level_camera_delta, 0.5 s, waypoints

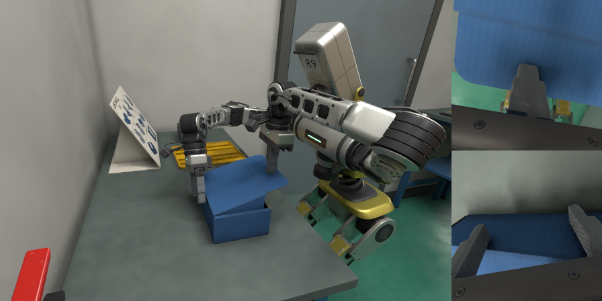R -69 412 628, 11 93 -36, -27 37 89, 90. L 135 322 635, -5 100 -1, -27 0 96, 0. Base. Camera 1269, 1 39 92, 100 -3 0

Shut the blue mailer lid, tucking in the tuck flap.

R501501500500500500500 L519579505500500499500 B500500500
